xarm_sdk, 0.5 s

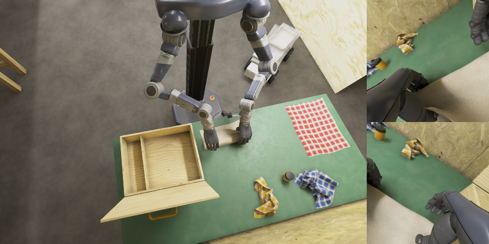R 559 -91 912, 3 14 -99, 100 0 3, 56, tips 15 11 124, 21 82 125, 4 82 125, -13 83 122, -28 85 109. L 559 71 870, 3 -14 -99, -100 0 -3, 40, tips 15 -19 124, 21 -74 126, 4 -74 125, -12 -75 122, -28 -77 109. Base. Camera 859 -351 2060, -38 9 -92, 24 97 0
right.set_servo_cartesian([558.7, -90.5, 911.9, 178.0, -8.2, 90.1])
right.set_gripper_position(498)
right.move_thumb(15.2, 11.2, 124.1)
right.move_index(20.9, 82.4, 125.4)
right.move_middle(4.0, 82.5, 124.8)
right.move_ring(-12.7, 83.2, 121.8)
right.move_little(-27.6, 85.1, 109.4)
left.set_servo_cartesian([558.9, 71.0, 869.7, -178.1, -8.1, -90.5])
left.set_gripper_position(358)
left.move_thumb(14.9, -19.0, 123.9)
left.move_index(21.0, -74.5, 125.6)
left.move_middle(4.3, -74.4, 125.3)
left.move_ring(-12.3, -75.0, 121.8)
left.move_little(-27.7, -77.0, 109.3)
base.move(0.0, 0.0, 0.0)

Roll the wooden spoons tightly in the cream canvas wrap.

right.set_servo_cartesian([558.9, -90.2, 894.1, 178.0, -8.2, 90.1])
right.set_gripper_position(500)
right.move_thumb(15.3, 10.7, 124.6)
right.move_index(20.9, 82.8, 125.4)
right.move_middle(4.0, 82.5, 124.7)
right.move_ring(-12.8, 83.0, 121.8)
right.move_little(-27.6, 85.2, 109.4)
left.set_servo_cartesian([559.0, 71.3, 869.7, -178.1, -8.1, -90.5])
left.set_gripper_position(353)
left.move_thumb(15.5, -19.1, 124.3)
left.move_index(21.0, -74.6, 125.7)
left.move_middle(4.3, -74.2, 125.3)
left.move_ring(-12.3, -74.8, 121.8)
left.move_little(-27.6, -76.9, 109.3)
base.move(-0.2, 0.0, 0.0)
